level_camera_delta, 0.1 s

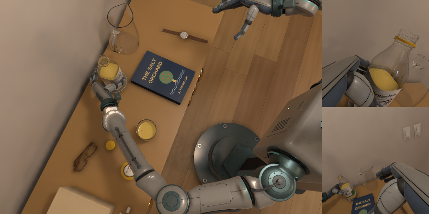R 208 664 459, -68 59 -43, -57 -7 82, 93, tips 15 -10 122, 21 103 119, 4 105 123, -13 105 119, -28 101 98. L -207 891 375, 29 45 85, 94 5 -35, 93, tips 15 10 122, 22 -104 119, 4 -105 123, -12 -106 119, -28 -102 98. Camera 1005, 0 97 26, 100 0 0

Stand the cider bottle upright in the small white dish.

R500500499 L497478465500500500500t500500500i500500500m500500500r500500500l500500500
